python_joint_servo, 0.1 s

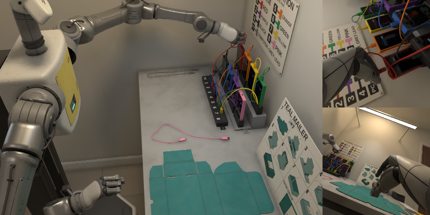R joints -15 69 -69 120 -111 -75 145, 274 -238 99, 84 31 -44, 47 -2 88, 9, tips 17 33 122, 18 68 124, 7 47 81, -11 44 71. L joints 64 64 -70 60 -79 9 92, 878 433 274, 80 46 -39, -48 88 4, 0, tips 19 -44 123, 19 -58 124, 7 -48 68, -11 -46 61. Torso joints 802. Base. Camera 398 -912 1025, 4 76 -65, 100 -8 -4
right.servo_j([-0.262, 1.196, -1.211, 2.097, -1.944, -1.305, 2.538])
right.gripper.move(0.009)
right.move_thumb(0.017, 0.033, 0.122)
right.move_index(0.018, 0.068, 0.124)
right.move_middle(0.007, 0.047, 0.081)
right.move_ring(-0.011, 0.044, 0.071)
left.servo_j([1.124, 1.115, -1.216, 1.042, -1.378, 0.163, 1.613])
left.gripper.move(0.000)
left.move_thumb(0.019, -0.044, 0.123)
left.move_index(0.019, -0.058, 0.124)
left.move_middle(0.007, -0.048, 0.068)
left.move_ring(-0.011, -0.046, 0.061)
torso.move(0.802)
base.move(0.000, 0.000, 0.000)

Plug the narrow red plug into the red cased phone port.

right.servo_j([-0.261, 1.197, -1.210, 2.101, -1.941, -1.303, 2.536])
left.servo_j([1.124, 1.112, -1.219, 1.042, -1.377, 0.167, 1.612])
left.move_thumb(0.024, -0.079, 0.100)
left.move_index(0.028, -0.026, 0.097)
